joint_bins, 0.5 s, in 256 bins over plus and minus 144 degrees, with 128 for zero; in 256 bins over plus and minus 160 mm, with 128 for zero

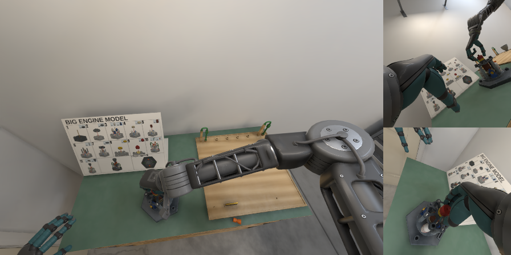R joints 94 19 -107 113 59 -45 47, 404 106 150, 0 -1 -100, 49 87 -1, 35, tips 16 22 124, 24 72 125, 6 71 125, -10 40 62. L joints 92 132 -137 126 12 40 38, 299 376 150, 64 -42 -64, -55 34 -76, 96, tips 15 12 123, 21 -106 124, 4 -106 125, -13 -107 122. Torso joints 501. Base. Camera 235 -9 719, 62 -8 -78, -12 -99 0

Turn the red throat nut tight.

123 128 133 118 161 128 70 95 128 127 128 128 128 128 128 128 128 128 128 129 129 128 127 127 128 128 128 255 128 128 128 128 128 128 128 128 128 128 128 128 131 128 128 128
